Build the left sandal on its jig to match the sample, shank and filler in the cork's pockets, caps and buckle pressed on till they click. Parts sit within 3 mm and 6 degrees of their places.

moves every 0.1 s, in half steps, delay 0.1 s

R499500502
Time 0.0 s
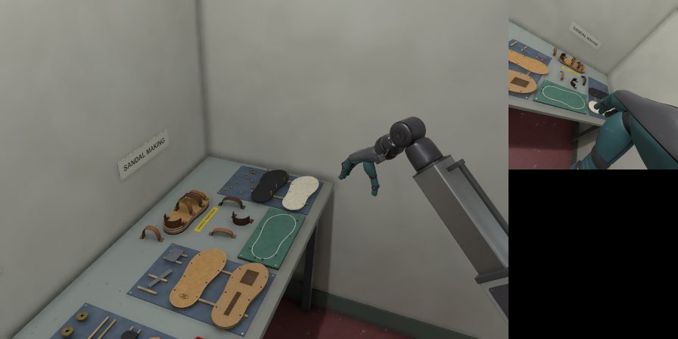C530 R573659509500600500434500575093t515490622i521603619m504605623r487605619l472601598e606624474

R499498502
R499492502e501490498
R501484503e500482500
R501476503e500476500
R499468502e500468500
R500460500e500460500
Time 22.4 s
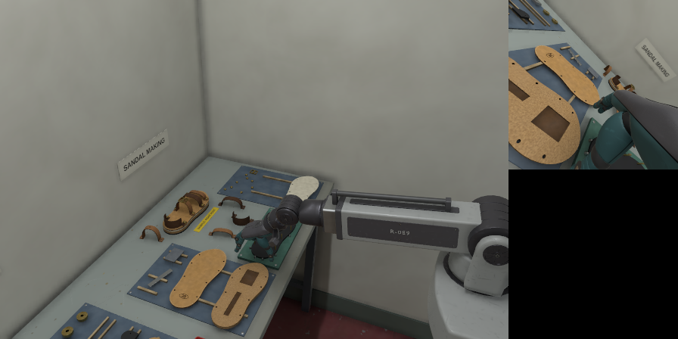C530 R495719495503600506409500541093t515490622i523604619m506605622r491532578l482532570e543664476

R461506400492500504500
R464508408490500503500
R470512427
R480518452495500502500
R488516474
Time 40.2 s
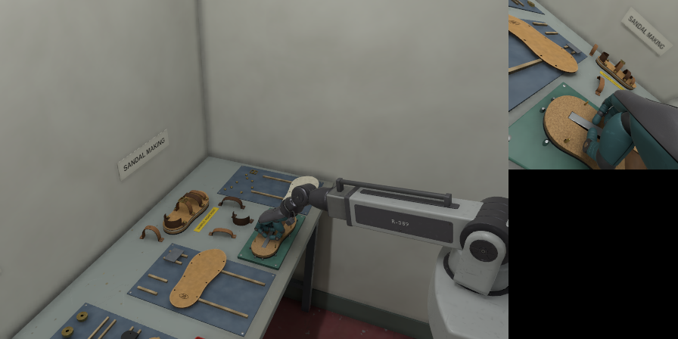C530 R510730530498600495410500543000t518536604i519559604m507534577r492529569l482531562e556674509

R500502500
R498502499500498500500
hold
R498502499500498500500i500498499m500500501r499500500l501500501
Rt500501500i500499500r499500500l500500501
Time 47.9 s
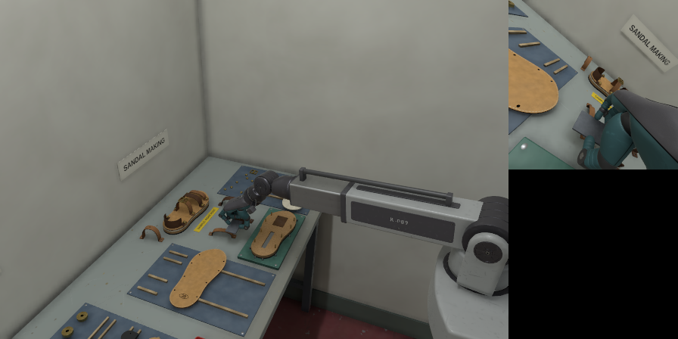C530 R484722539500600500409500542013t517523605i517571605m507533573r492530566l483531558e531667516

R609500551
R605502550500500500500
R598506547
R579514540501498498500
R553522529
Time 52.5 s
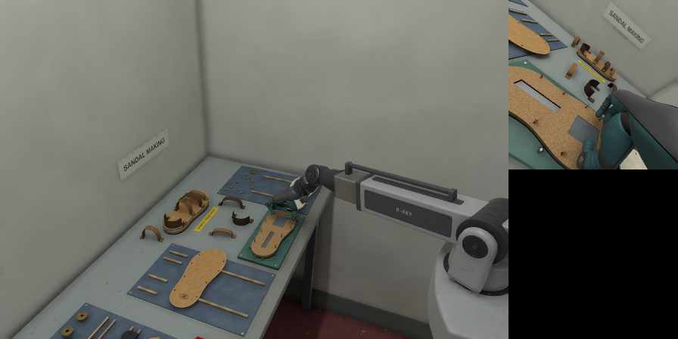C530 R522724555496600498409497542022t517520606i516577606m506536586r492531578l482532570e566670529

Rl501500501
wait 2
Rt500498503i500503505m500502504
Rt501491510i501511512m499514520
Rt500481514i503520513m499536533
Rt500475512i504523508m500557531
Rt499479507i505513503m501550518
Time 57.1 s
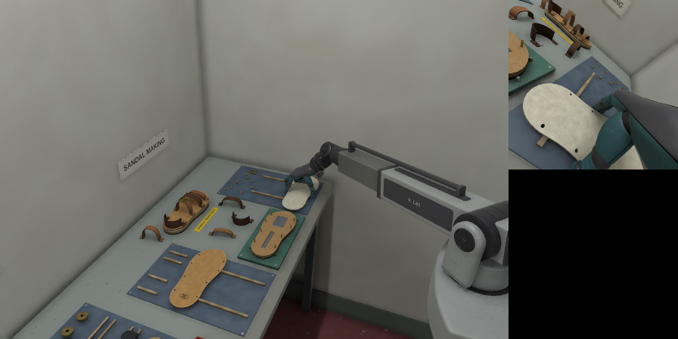C530 R544732606500600499409500541093t515492622i524599621m507601622r492531578l482532570e580676575

Rt500516502i499495501m500491501r500499496l501499497
Rt500522502i499491502m500488501l502499496
Rr500499496
Rt500523500i500488502m499485500r500499496l502499496
Rr500499496l501499496
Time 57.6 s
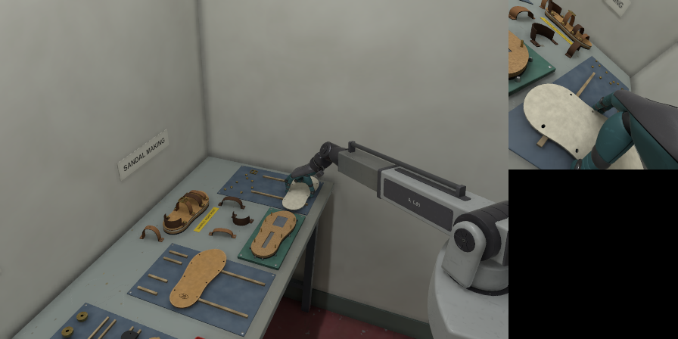C530 R544732606500600499409500541089t515495622i524597621m506600623r492530574l483531565e580676575

Rt501523500r500499496l501499496
Rm500486500r500499496l501499496
R500490500r500499496l501500497
R500470500
R493448489r500499496l500501498
R483436466
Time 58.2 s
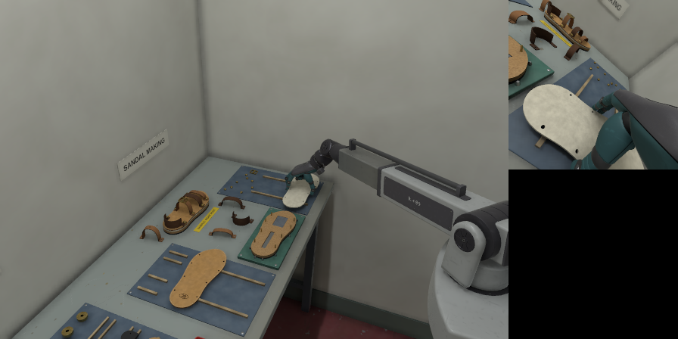C530 R544727606500600499409500541089t515495622i524597621m506599623r492528569l484530560e580674575

R472446438
R460468412r500500497l500501498
R454486395
R451496392
R451500392
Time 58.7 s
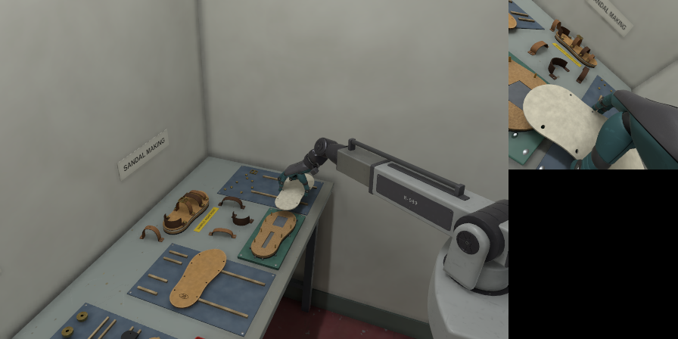C530 R533717581500600500409500541088t515495622i524597621m506599623r492528565l483531557e572664552

R451500392i499490502r500501498
R453500393
R453502393
R454504395
R457506403
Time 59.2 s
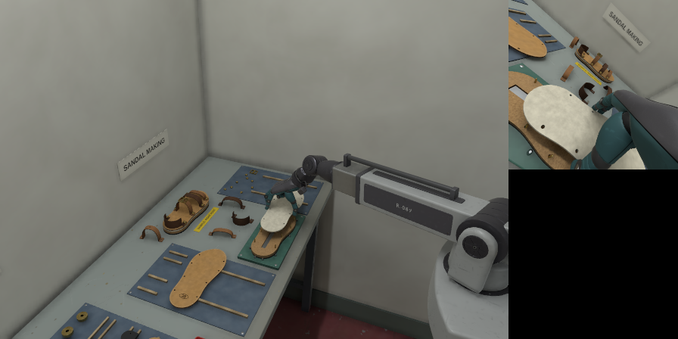C530 R519718552500600500409500541089t515495622i524597621m506599623r492529564l483531556e562664525

R465512423
R476520450
R486518474
R495510492
Rt499523500
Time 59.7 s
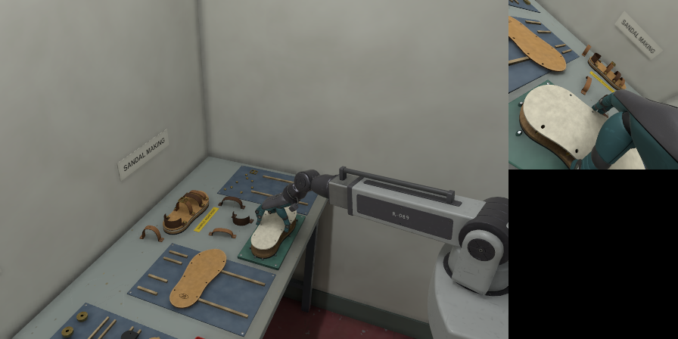C530 R513721539500600500409500541089t516495622i524597621m506599623r492529564l483531556e558667514

hold
hold
R500508500497500501500
R500516500495500502500
R500518500
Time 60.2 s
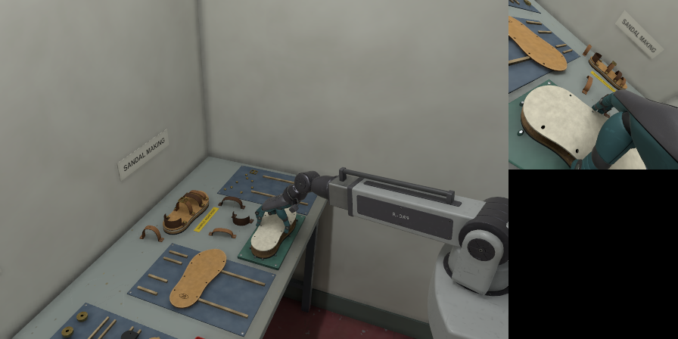C530 R513723539499600498409500541088t515495622i524597621m506600622r492529564l483531556e558668515

R499516502
R499518502
R499522502
R499514502
hold
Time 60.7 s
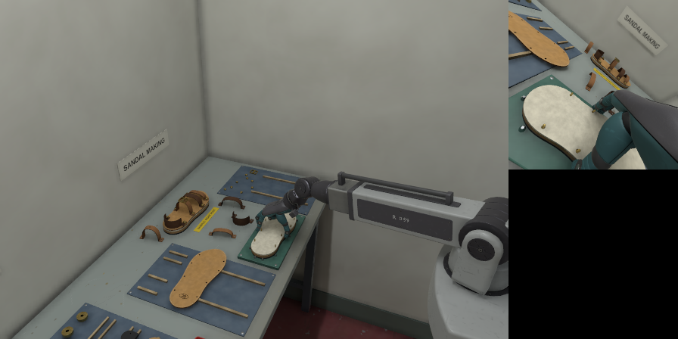C530 R513728539499600498409500541088t515495622i524597621m506600622r492529564l483531556e558672515

R499502502
hold
Rt500517501i499492502m500489501
Rt500506501i500497501m500496501
Rt500499500i500501500m500501500r500500501
Rr500500501
Rm500501500r500500499
Rt500499500i500501500m500501500r500500499
Rt500497500m500503500
Rt500496500
hold
Rt500499500
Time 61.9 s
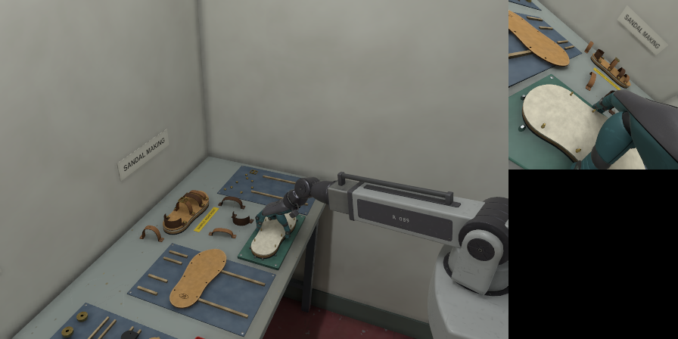C530 R513728539499600498409500541093t515489622i524600620m507604622r493529564l483531556e558672515

R500498500
R500478500t500501500
R494458498
R467458475i500501499m500502500r500500503l500500502
R438468449500498500500i500502499m500501500r499501506l500500508
R418480433i500503499l500499508
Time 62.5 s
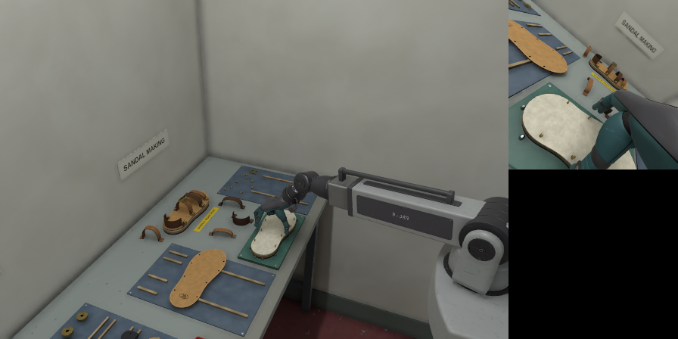C530 R508720535499600498409500541093t515490622i524600620m507605622r493528566l483531557e553665511

R410490426500498500500r499502509l500500506
R407494424l500500506
R407496424500498500500r500502506
R407500423i500501500r500501503l500502506
R409502423500498500500l500501503
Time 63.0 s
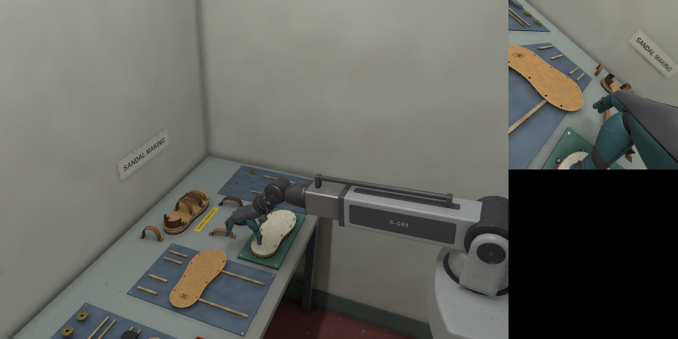C530 R483718515500600498408501539093t515490622i524603619m507605622r492531577l483531567e530664495

R408504425502498501500
R408506425l500501502
R415510430500498500500
R425516438
R446524456
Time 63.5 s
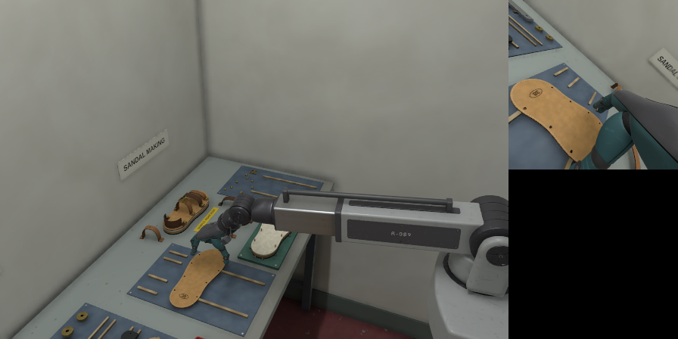C530 R458720495501600500407501538093t515490622i524604619m507605622r492531578l482532570e506666479

R469526475
R487518489
hold
hold
R500498504
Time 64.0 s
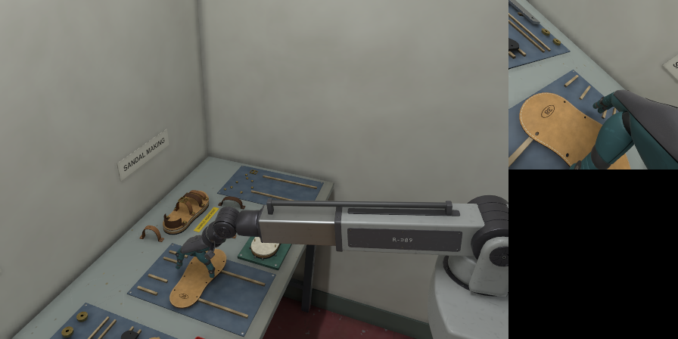C530 R452724489501600500407501538093t515490622i524604619m507605622r492531578l482532570e503670476

hold
hold
hold
R501498503
hold
R501500503
